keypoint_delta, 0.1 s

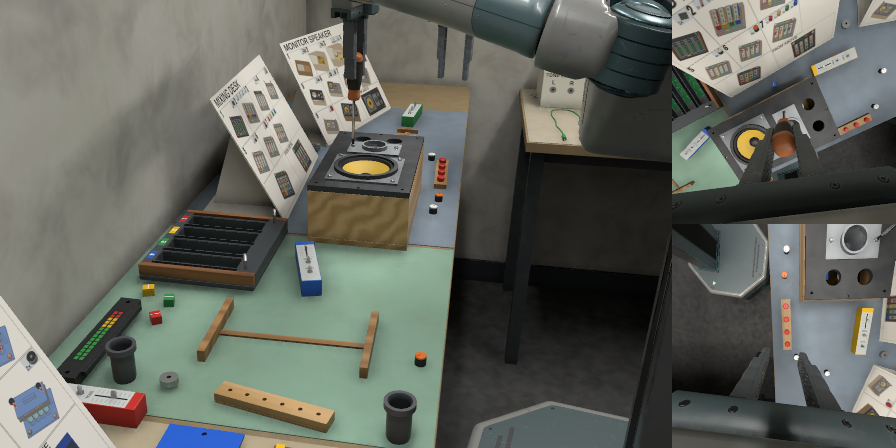R 281 418 1748, 0 100 0, -94 0 35, 46. L 43 374 1572, 0 100 1, 49 -1 87, 29. Base. Camera 1451, 0 42 91, 100 -1 0

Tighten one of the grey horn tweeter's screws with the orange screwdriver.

R500500500 L499496500487500474515500524 B500500500
